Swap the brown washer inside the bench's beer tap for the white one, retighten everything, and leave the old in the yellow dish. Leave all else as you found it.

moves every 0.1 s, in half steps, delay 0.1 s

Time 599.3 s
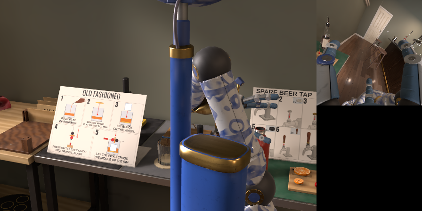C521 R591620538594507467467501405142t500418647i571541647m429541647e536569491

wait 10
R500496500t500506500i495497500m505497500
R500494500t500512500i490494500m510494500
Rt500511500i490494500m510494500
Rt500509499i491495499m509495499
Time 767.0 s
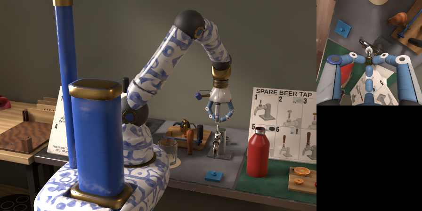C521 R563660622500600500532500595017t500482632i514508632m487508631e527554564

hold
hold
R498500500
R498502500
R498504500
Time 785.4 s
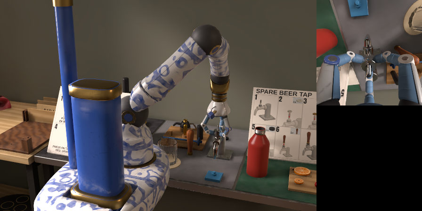C521 R563673622500600500454500589028t500477632i519509632m482510631e540565559

R502500500500612500500e477482528
R502500498500612500500
R502500498500612500500
R502500498500612500500
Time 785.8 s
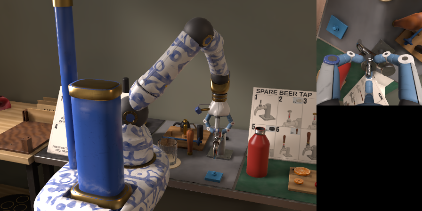C521 R563673622500600500533500594028t500477632i519510632m481510631e535560565

R500502498500612500500e479486525
R500502498500610500500
R500500498500612500500
R500500498498612500500
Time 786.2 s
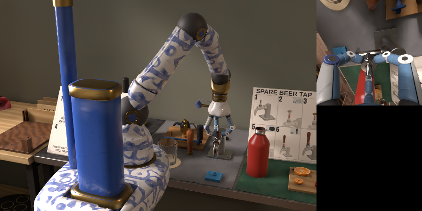C521 R563673622500600500591500541028t500476632i519510632m481509631e530557571

R500502498498612500500e482492523
R498502498500612500500
R498500498500612500500
R498500498498612500500
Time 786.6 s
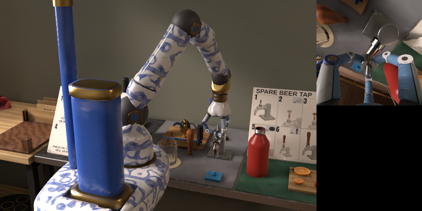C521 R563674622500600501592501461028t500476632i519510632m481509631e526555576

R498502498498612498500e482496521
R498502500498612498500
R498500500500612500500
R498500500500612500500
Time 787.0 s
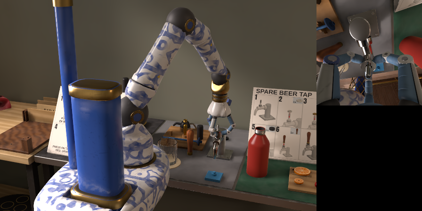C521 R563674622500600500534500406028t500476632i518510632m481509631e522554581

R498502500498612500500
R498502502498610500500e486500522
R498502502498604500500
R498500502500566500500i493496496m507496497
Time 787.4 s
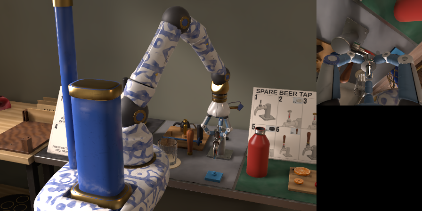C521 R563674622500600500456500410028t500477632i518510632m481509631e518553586

R500500502500526500500
hold
hold
Rt500504498i494497497m505496497
R500502500500496500500t500501499i498499499m502499499
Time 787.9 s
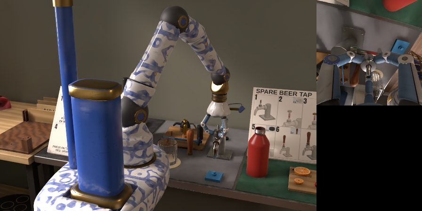C521 R563674622500600500439500421028t500477632i519510632m481510631e517553587

R500502500500490500500t500499500i501500500m499500500
R500500500500480500500t500498500i501500500m499501500
R500500500500446500500t500498500i501501500m498501500
R500502500500410500500t500498500i502501500
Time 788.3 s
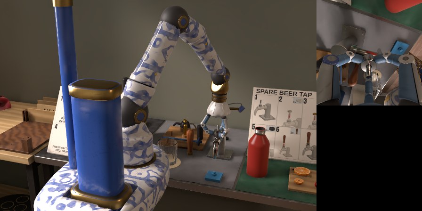C521 R563674622500600500445500417031t500475632i520511632m480510632e517553587

R500500500500390500500t500496500i503501500m497502500
R500500500500386500500t500497500
R500498500500388500500i503502500
R500498500500388502500m499501500
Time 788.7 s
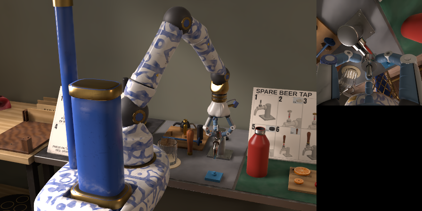C521 R563674622500600500514500401037t500472632i523512632m477512632e519554584

R500498500500388502500m499501500e521504473
R500500500502388500500t500500501m499501501
R500500500502388500500m499501501
R500500500500388500500
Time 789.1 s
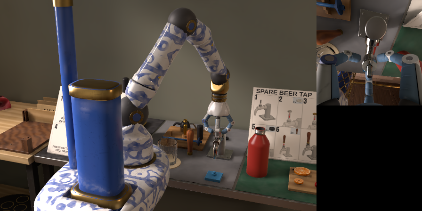C521 R563674622500600500582500442040t500471632i524513632m476513632e523554579

R500500500500386502500i500501500
R502500500500388502500e525510472
R502498500500388500500
R500498500502388500500
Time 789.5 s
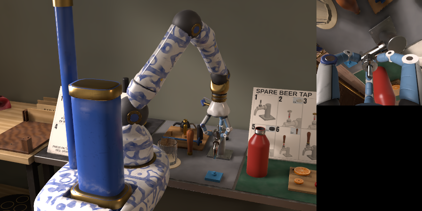C521 R563674622500600500598500520041t500471633i524514632m475514633e527556574

R500500500502388502500
R500500500500388502500e527516470
R500500500500388500500
R500500500500388500500
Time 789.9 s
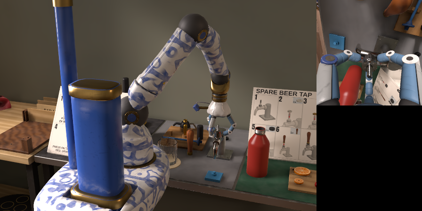C521 R563673622500600500552500586041t500471633i524514632m475514633e532558568

R500500500500388500500e527520470
R500500500500388500500
R500498500502388500500
R500498500500388500500
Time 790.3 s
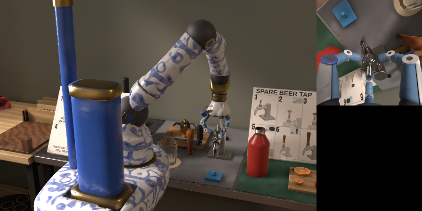C521 R563673622500600500463500593041t500471633i524514632m475514633e539563561

R500500500500388500500e529532471
R500500500500388502500
R500500500500388502500
R500500502500388500500
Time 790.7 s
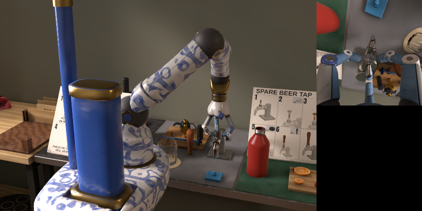C521 R563673622500600500411500546041t500471633i524514632m475514633e543568556

R500500502500388500500e527536474
R500500500500388500500
R500500498502388500500
R500500500502394500500t500504500i498499500m503499500
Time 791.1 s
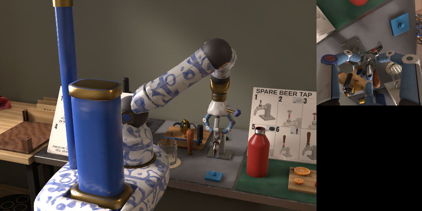C521 R563673622500600500406500466041t500471633i524514632m475514633e548575551

R500500500500422500500t500506500i496498500m505498500e517528487
R500500500500452500500
R500500500500474500500t500504500i496498500m505497500
R500500500500488500500t500503500i496497500m500499500
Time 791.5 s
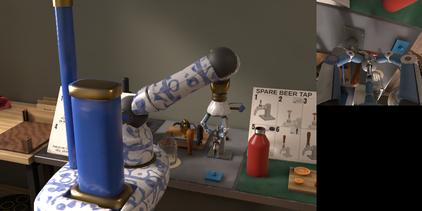C521 R563673622500600500442500418032t500477633i521513632m479512633e552581547

R500500500500498500500t500498500
R500500500500510500500t500499499i499499499m503499498
R500500500500548500500t500502498i496497497m508497496
R500500502500586500500m507497497
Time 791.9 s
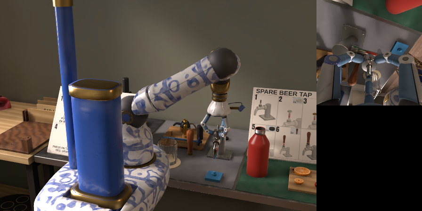C521 R563673622500600500443500418031t500476633i519511633m479511633e552581547

R500500500500606500500e482468519
R500498500500610500500i495499498m505495497
R500498500500610500500t500503498i494498497m506495496
R500498500498610500500t500504498i493498497m507494496e478470525
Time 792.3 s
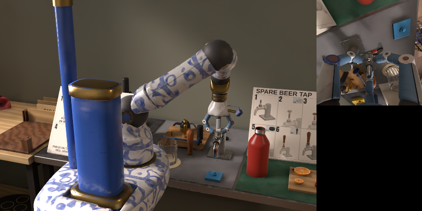C521 R563673622500600500404500474029t500477632i520510632m481512632e548574551

R500498500498610500500i492497496m508494495
R502498500500610500500t500505498
R502498500500610500500m508494495
R500498500500610500500e475474526
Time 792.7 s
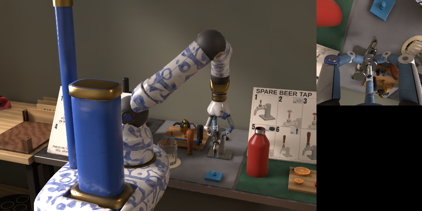C521 R563673622500600500414500551028t500478632i519510632m482512632e543567556

R500498500500610500500i491497495
R500498500500610500500
R500498500498610500500
R500498500498608500500e477482527
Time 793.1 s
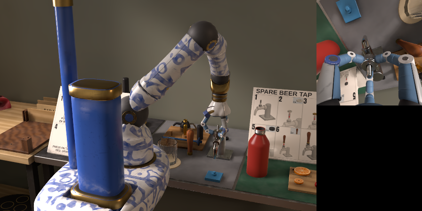C521 R563673622500600500487500599027t500478632i519510632m482512632e536561564

R500498500500608500500
R500498498500610500500
R500500498500610500500
R500498500500610500500e480488523
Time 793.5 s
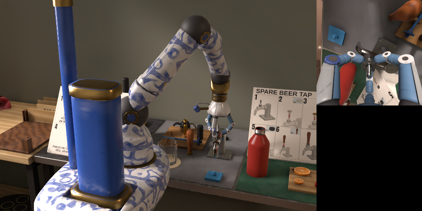C521 R563673622500600500561500579027t500478632i519510632m482511632e531557570

R500498500500610498500
R500500500498610500500
R500498500498610500500
R500498500500610500500e480492519
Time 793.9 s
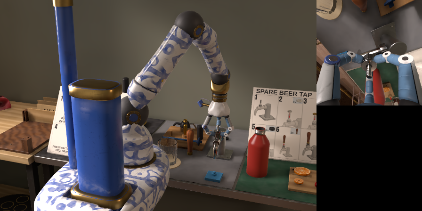C521 R563674622499600500599501511027t500478632i519510632m482511632e526555576

R500498500500608498500
R500498498500608498500
R500498500498610500500
R498498500498610500500t500505497i492498496m508494495
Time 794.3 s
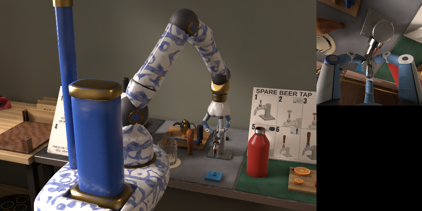C521 R563674622500600500583500445027t500478632i519510632m481511632e523554579

R500500500500608500500e485496518
R500498500500610498500
R500498500498610500500
R500498500498610500500
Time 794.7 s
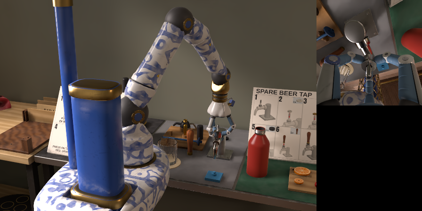C521 R563674622500600500508500400027t500478632i519510632m481511632e519554585

R500498500498608500500e485498516
R500498500500602498500
R500498500500566500500
hold
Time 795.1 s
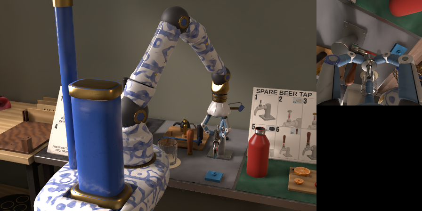C521 R563674622500600500444500417027t500478632i519510632m481511632e517554587

Rt500503498i493498497m507495495
Ri495499497m506495496
Rt500502499i496499498m505497497
Rt500501499i498500499m502499499e494500509
R500498500500496500500t500499500i500500499m499500500
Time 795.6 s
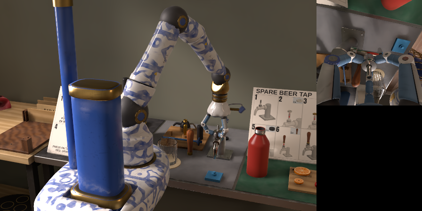C521 R563674622500600500435500424028t500478632i519511632m481511632e516554588

R500500500500490500500t500499500i501500500m499500500
R500500500500480500500t500498500i501501500m499501500
R500500500500446500500t500497500i502501500m498501500
R500500500500410500500t500495500i504502500m496503500
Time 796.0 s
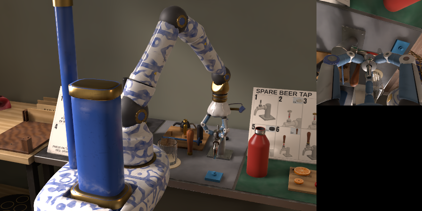C521 R563674622500600500441500419031t500476632i520512632m479512633e516554589

R500500500500392500500i505502500
R500500500500386500500i503502500
R500498500502386500500m499500500
R498498500502388500500t500500501
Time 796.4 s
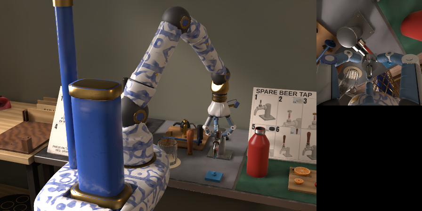C521 R563674622500600500520500402041t500471632i525514632m476515633e519554585

R500500500500386500500
R500500500500388500500
R500500500500388502500
R500500498500388502500e523506473
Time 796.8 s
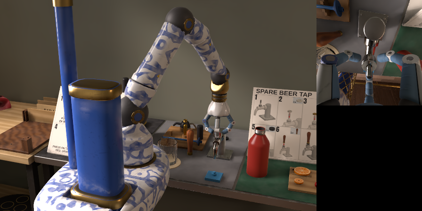C521 R563674622500600500580500440041t500471633i525514632m475514633e521554582

R500500500502386500500
R500500500502388500500
R500500500500388500500
R500500500500388502500
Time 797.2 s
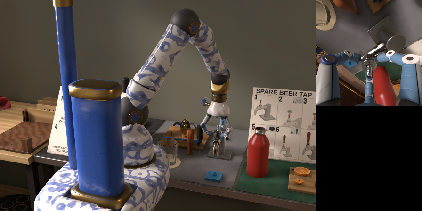C521 R563674622500600500598500518041t500471633i525514632m475514633e525555576

R500500500500386502500e525512470
R500500500500386500500
R500498500500388500500
R500500500500388502500
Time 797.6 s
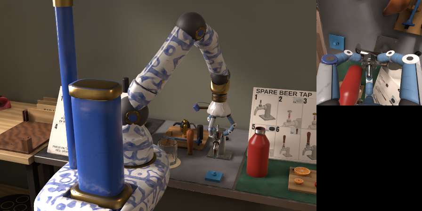C521 R563674622500600500544500590041t500471633i525514632m475514633e531558570

R500500500502388502500e528518468
R500500500502388500500
R500500500500388500500
R500500500500386500500e529524471
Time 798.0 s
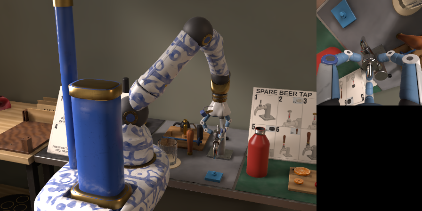C521 R563674622500600500474500597041t500471633i525514632m475514633e535560565

R500500500500386500500
R500500500500392500500t500503500i498499501m503498500
R500500500500422500500t500505500i496498501m505497500
R500500502500454500500t500505500
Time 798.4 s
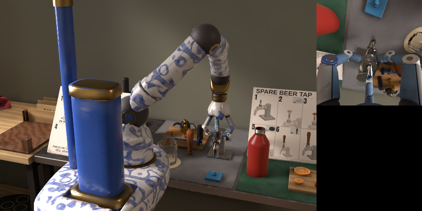C521 R563674622500600500412500547040t500472633i525514632m476514633e540565559

R500500500500476500500t500504500i495497500m505497500
R500500500500488500500t500503500i495497500m505497500
Rt500498500i495497500m501500500
R500500500500510500500t500500498i497498497m504498497
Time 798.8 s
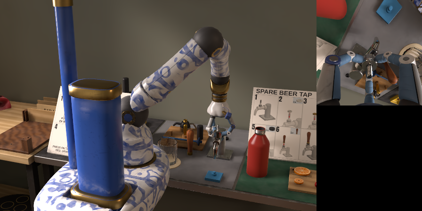C521 R563674622500600500403500525029t500477633i520512634m480511634e542566558

R500500500500548500500t500503497i494496495m507496495e493492507
R500500500500586500500t500506496i491495493m510494493
R500498500500606500500
R500498500500610500500t500505498
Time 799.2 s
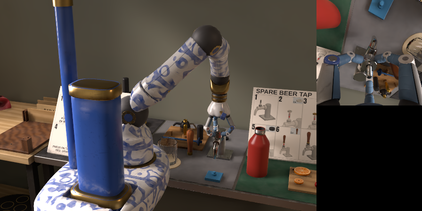C521 R563674622500600500422500562028t500477631i519510632m481511632e539563561

R500498500500610500500i491496495m509495495
R500498498500610500500e478482525
R500498498500608500500
R500498500500608500500
